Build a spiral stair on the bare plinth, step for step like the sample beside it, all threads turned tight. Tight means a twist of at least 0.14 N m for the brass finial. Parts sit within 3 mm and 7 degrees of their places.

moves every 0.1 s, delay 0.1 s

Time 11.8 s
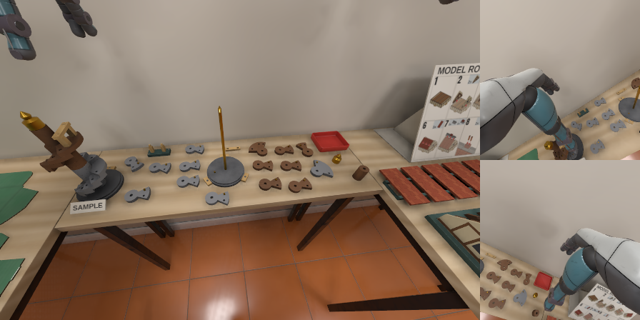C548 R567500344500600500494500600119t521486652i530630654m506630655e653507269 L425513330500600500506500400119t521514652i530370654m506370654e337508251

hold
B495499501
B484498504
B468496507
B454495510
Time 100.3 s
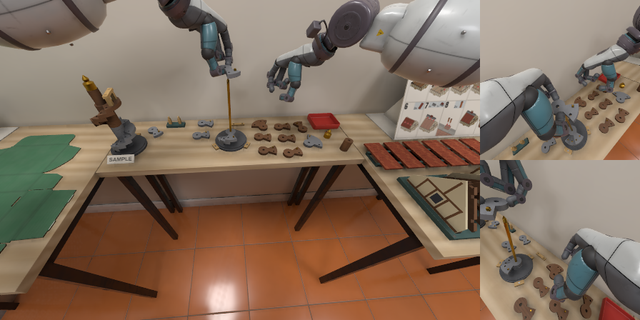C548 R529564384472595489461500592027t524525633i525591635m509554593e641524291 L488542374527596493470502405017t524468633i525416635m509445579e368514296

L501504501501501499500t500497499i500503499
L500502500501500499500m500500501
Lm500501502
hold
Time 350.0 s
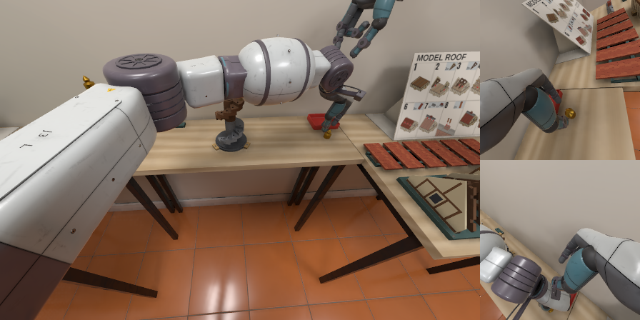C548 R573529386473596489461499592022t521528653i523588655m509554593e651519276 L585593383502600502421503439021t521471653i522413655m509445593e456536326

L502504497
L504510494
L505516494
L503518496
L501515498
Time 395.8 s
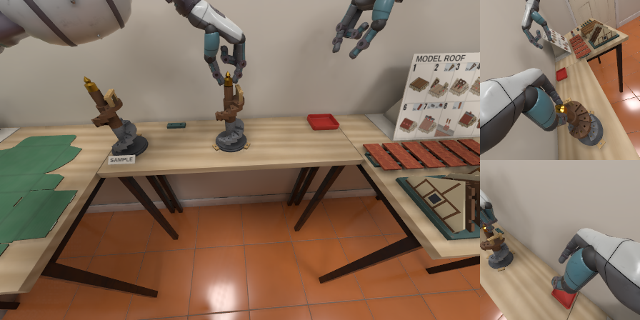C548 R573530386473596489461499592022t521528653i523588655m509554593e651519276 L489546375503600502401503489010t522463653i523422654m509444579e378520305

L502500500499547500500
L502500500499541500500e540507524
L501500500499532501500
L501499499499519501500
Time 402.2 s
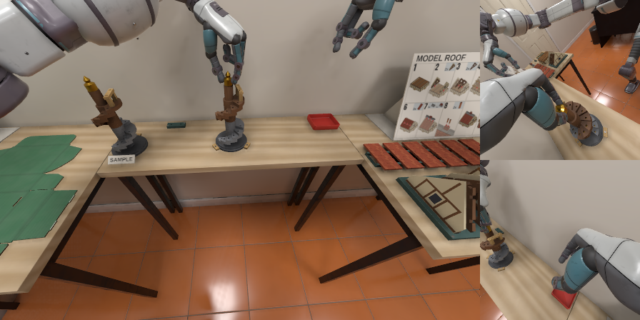C548 R573530386473596489461500592022t521528653i523588655m509554593e651519276 L489545375504600500411503546009t523463653i524423654m509444578e394524314

L501501499499506501500
Lt498487496
hold
Lt500489497i502510497
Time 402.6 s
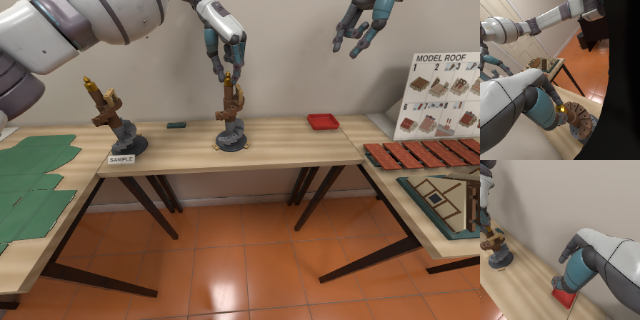C548 R573530386473596489461499592022t521528653i523588655m509554593e651519276 L489545374503600499414503551009t521463653i524423654m509444578e396524315

Lt500496499i500504499
L501501500499499501500t501500500i500499500
Lt501500500
L500501500500498500500t501500500i500499500
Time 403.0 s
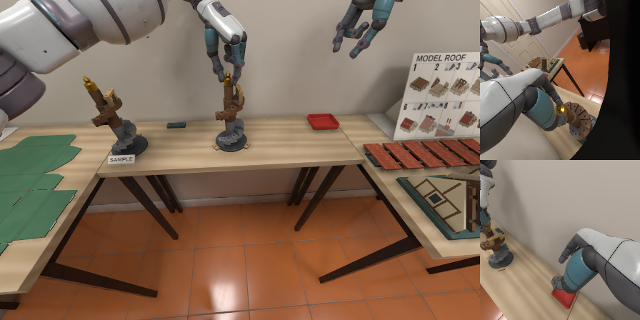C548 R573530386473596489461499592022t521528653i523588655m509554593e651519276 L489545374502600498413502550012t522465653i524422654m509444578e396524315

L500500500500491500500t501500500i500499500e490496495
L500500500500481500500t500502500i499497500
L499499500501467500500t500505500i499494500m500501504
L499500500501457500500t500505500m500500507e458491475
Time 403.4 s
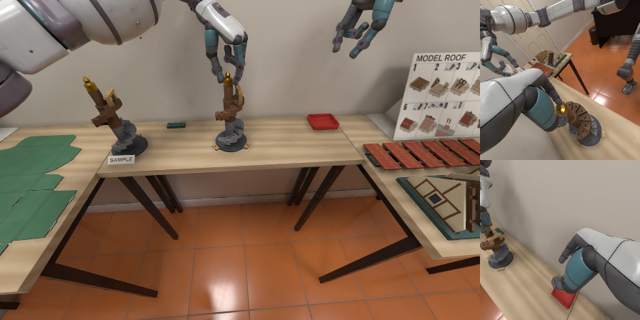C548 R573530386472595489461499592022t521528653i523588655m509554593e651519276 L489546375501600499403501525016t522468653i523418654m509444579e388523311

Re500501500 L499498500501453499500i500496500m500500507
L499499499501454499500t500501500i500498500m500500505
L499497500502457498500m500500503
L500500500502459499500m500500503
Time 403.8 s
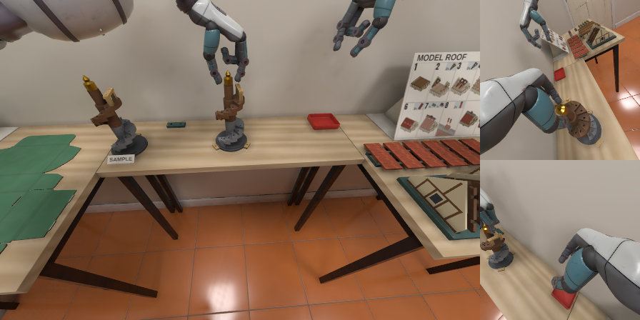C548 R573529386473596489461499592022t521528653i523588655m509554593e651519276 L489546375501600500408501460021t522471653i523414654m509445587e375513301

L500500500502461499500m500500503e490473485
L500499500502466499500m500500503
L499499500502473499500m500500503e500479493
L499499500501485500500
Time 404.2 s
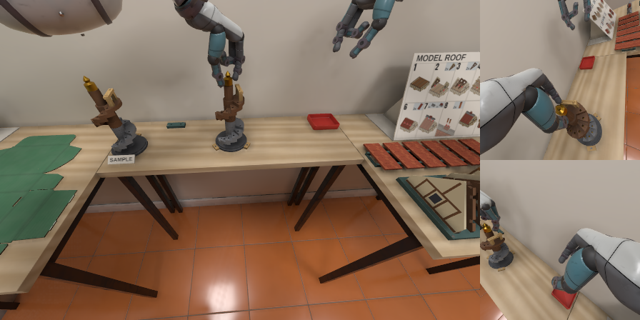C548 R573530386473595489461499592022t521528653i523588655m509554593e651519276 L489546375502600502438503421021t522471653i523414654m509445591e373504297

Lm500500502
L500500501m500501502
hold
Lt500498500
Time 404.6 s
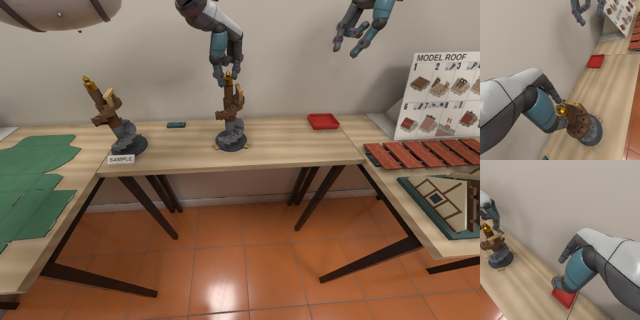C548 R573529386473596489461500592022t521528653i523588655m509554593e651519276 L489545375501600502441503419020t522471653i523414654m509446593e373502297

L500500499501499500500t500495500i500503500
Lt499492500i500507500
Lt500490500i501510501
L500500500500501500500t500490500i501510501
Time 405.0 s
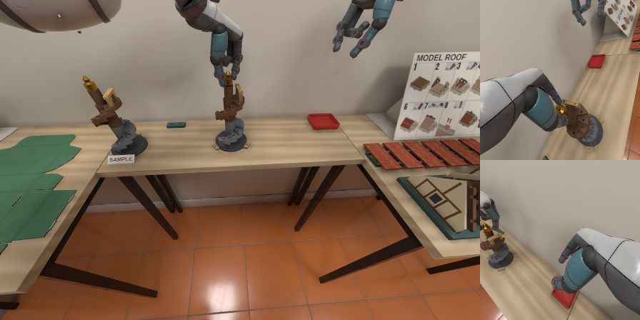C548 R573529386473596489461499592022t521528653i523588655m509554593e651519276 L489545375501600503442503418011t521464653i523420655m509446593e373502296

Lt500499499i500500499m500500499
L500501501500502500500t501491496i501506496m500500497
L500501501500510500500t502482493i503515493m500501496
L500500500500520500500t502479493i503518494m500501496
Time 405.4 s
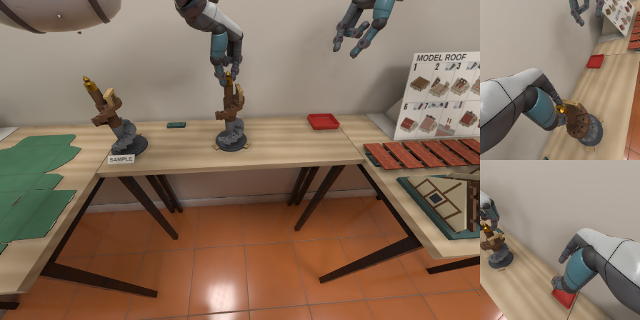C548 R573529386473596489461499592022t521528653i523588655m509554593e651519276 L489546375501600503437503422008t522463652i524423653m509446591e372504297

L501499500499529500500t502478493i503518494m500500496e499518505
L501499501499536500500t502479494m500500496
L501499501499539500500m500500496
L501499500499541499500m500500496e517527519
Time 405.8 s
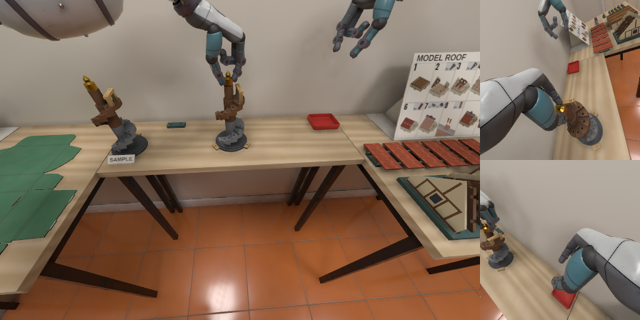C548 R573529386473596489461499592022t521528653i523588655m509554593e651519276 L489546375502600502408503461007t523462653i524422654m509446586e374513301

L502499500499543500500
L502499499499547500500t499480494m500500496e536518527
L502499498499548500500
L502499499499537500500t495480494i503519494m500499497
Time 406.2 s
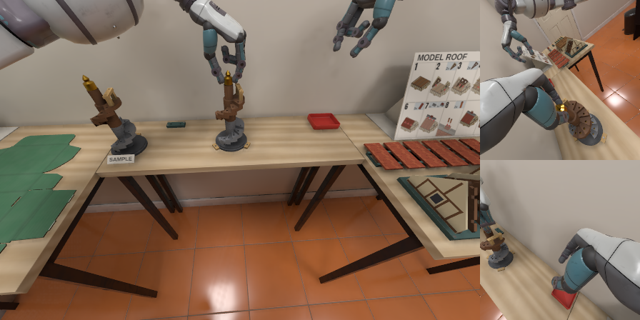C548 R573529386473596489461499592022t521528653i523588655m509554593e651519276 L489546374503600501403503525006t527461653i524423654m509446581e386522310

L502500501499523501500e526501514
L502500501499515501500
L502500502499511501500t493480493m500499499
L502500502499507501500
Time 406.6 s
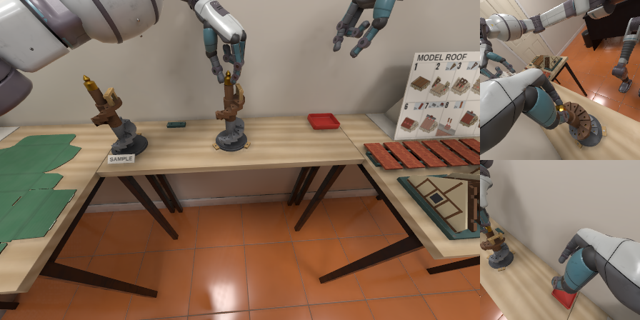C548 R573529386473596489461499592022t521528653i523588655m509554593e652518276 L489545374503600499413503549006t528461653i524424654m509445579e394522314

hold
Lt491481493
hold
Lt494486496i502514496
L504499503t498495499i501505499
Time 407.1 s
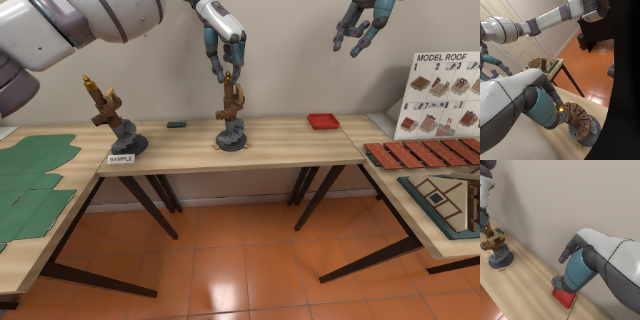C548 R573529386473596489461499592022t521528653i523588655m509554593e652518276 L489545374503600498414503551006t528461653i524424654m509444579e395522315

L505499504501500501500t500501500i500499500
hold
hold
Lt499499500i500499500
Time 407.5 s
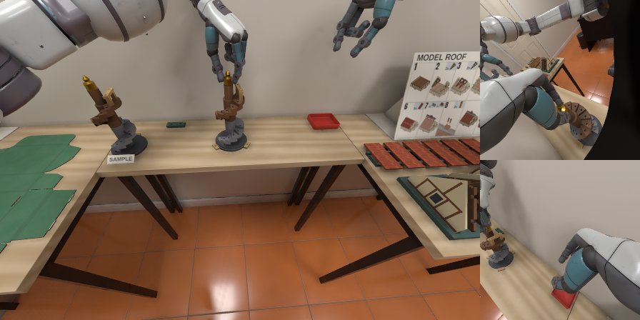C548 R573529386473596489461499592022t521528653i523588655m509554593e651518276 L490545375502600499414502551011t529465653i524422654m509444579e396522315

Lt498500499i499497500
Lt496506499i499492500m500501504
Lt493507499m500502508
Lt492507500i499495501m500502509
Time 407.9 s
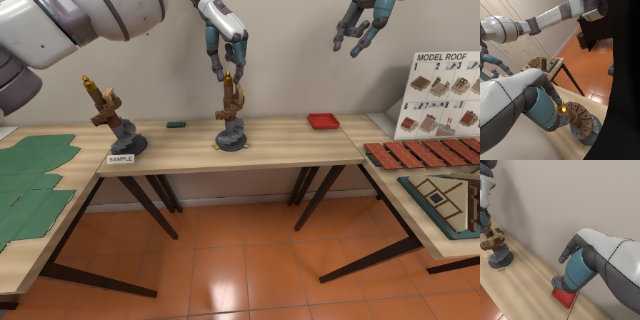C548 R573529386473596489461499592022t521528653i523588655m509554593e651518276 L490545375502600499414502551018t526469653i523415654m509446583e396522315

L500499500t496503501i500497501m500500508
L499495500t499504501i499495501m499499506
L499489499t500506500i499492500m500500503
L496476495t500506500m500499502e498486497
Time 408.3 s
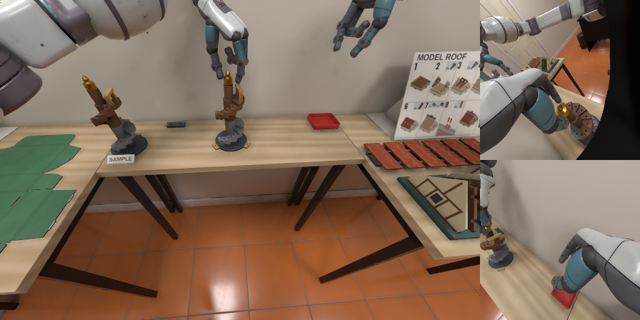C548 R573529386473596489461499592022t521528653i523588655m509554593e651518276 L490543375502600499414502551027t521475653i522409655m509446591e397521315

L492464489e494479494
L483462477
L475470467m500500501
L473477467
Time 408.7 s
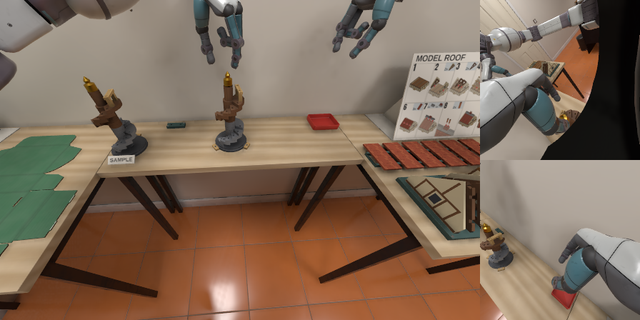C548 R573530386472595489461499592022t521528653i523588655m509554593e651519276 L483530366502600500414502551033t521479653i521405655m509445592e389515311

L478481474e474494484
L486488482
L493493488
L497497494
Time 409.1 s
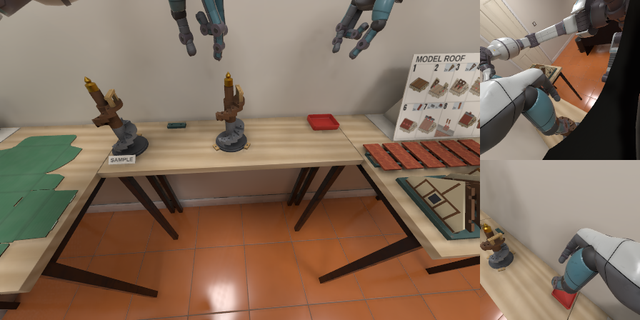C548 R573530386473596489461499592022t521528653i523588655m509554593e651519276 L476524357502600500414502551034t521479653i521405655m509446593e381514306

L498498498
hold
hold
hold
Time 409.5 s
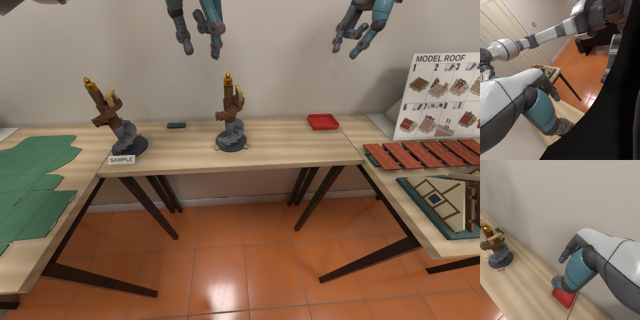C548 R573530386473596489461499592022t521528653i523588655m509554593e651519276 L476523357502600499414502551034t521479653i521405655m509446593e381514305

L500500500
hold
hold
hold
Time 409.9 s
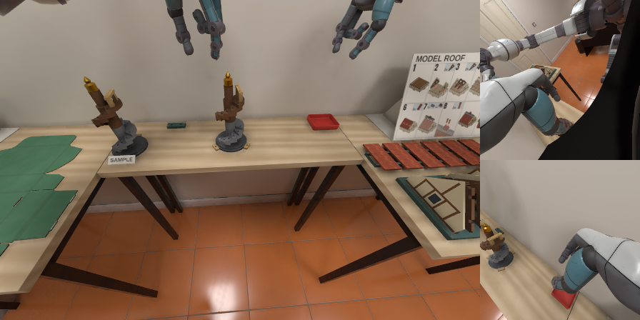C548 R573530386473596489461499592022t521528653i523588655m509554593e651519276 L476523357502600499414502551034t521479653i521405655m509446593e381514306

hold
hold
hold
hold
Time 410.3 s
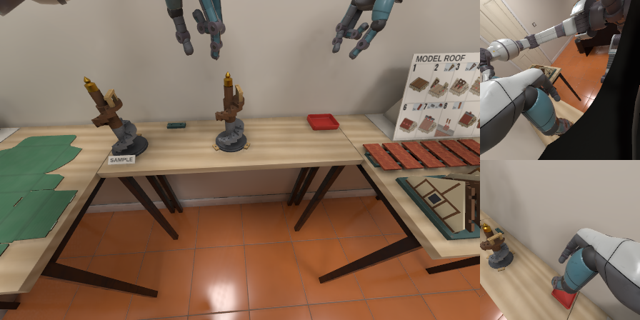C548 R573530386473596489461499592022t521528653i523588655m509554593e651519276 L476523357502600499414502551034t521479653i521405655m509446593e381514306

done
